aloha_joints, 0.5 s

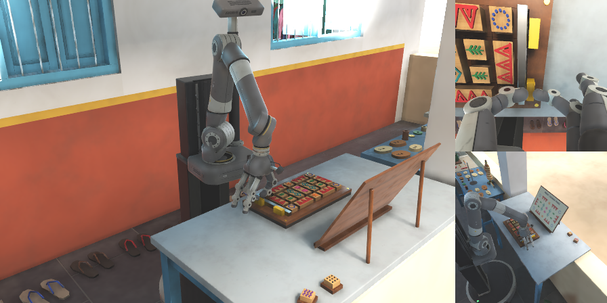R joints -37 5 -44 128 -13 55 58, 445 -50 930, 1 -4 -100, 17 -99 5, 7, tips 0 -17 159, 30 96 176, 0 13 161, -30 95 176. Torso joints 668. Base. Camera 1573 -843 1652, -80 47 -36, 51 86 -2
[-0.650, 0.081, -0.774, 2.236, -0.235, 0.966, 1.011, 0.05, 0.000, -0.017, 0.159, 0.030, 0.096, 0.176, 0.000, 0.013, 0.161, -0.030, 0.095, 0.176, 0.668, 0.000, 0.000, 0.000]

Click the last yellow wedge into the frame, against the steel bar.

[-0.637, 0.115, -0.770, 2.246, -0.191, 0.927, 0.992, 0.00, 0.000, -0.003, 0.149, 0.030, 0.095, 0.176, 0.000, -0.010, 0.147, -0.030, 0.096, 0.176, 0.667, 0.000, 0.000, 0.000]
